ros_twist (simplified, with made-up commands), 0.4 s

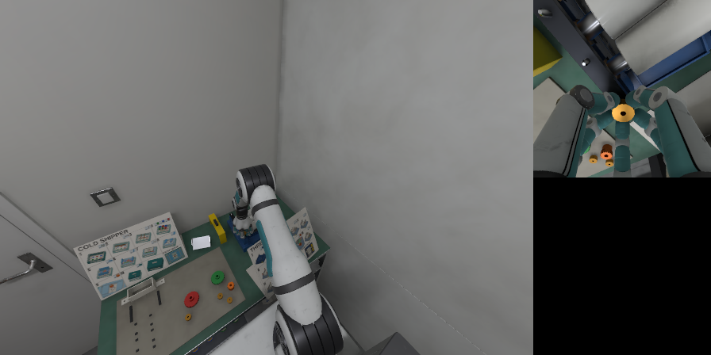R 622 -104 144, 0 1 -100, -100 -2 0, 22, tips 0 -19 146, 19 -6 147, 12 16 147, -10 15 146, -17 -5 146. Base. Camera 16 138 1033, 67 -44 -60, -55 -83 0

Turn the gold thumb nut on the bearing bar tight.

twist: {linear: {x: 0.000, y: 0.001, z: 0.001}, angular: {x: -0.01, y: 0.01, z: 0.00}}
gripper: {position: 0.027}
thumb: {thumb_x: 0.000, thumb_y: -0.010, thumb_z: 0.001}
index: {index_x: 0.011, index_y: -0.006, index_z: 0.000}
middle: {middle_x: 0.007, middle_y: 0.007, middle_z: -0.002}
ring: {ring_x: -0.007, ring_y: 0.010, ring_z: -0.001}
little: {little_x: -0.012, little_y: -0.004, little_z: 0.000}
cmd_vel: {linear: {x: 0.000, y: 0.000}, angular: {z: 0.000}}
